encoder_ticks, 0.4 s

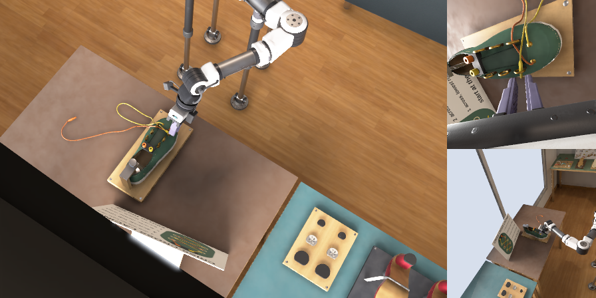R joints -77 94 89 111 97 65 58, 768 153 114, 44 -8 -90, -90 5 -44, 14. Torso joints 628. Base. Camera 1322 504 1699, -34 -10 -93, -48 87 8
1167,3123,3062,3314,3149,2789,2705,14,628,0,0,2048

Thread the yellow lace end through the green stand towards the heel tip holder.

1181,3108,3084,3299,3170,2775,2704,0,628,0,0,2048
